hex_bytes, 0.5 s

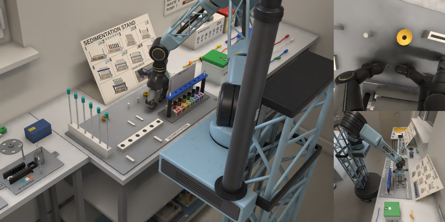R 26 1161 1578, 0 100 0, 51 0 86, 26, tips 0 -26 157, 30 125 157, 0 23 159, -30 125 157. Camera 1952, 4 60 80, 100 -6 0

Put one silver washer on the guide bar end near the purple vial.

8017FD7FA800800800E438008418058008008008007BD800800800800
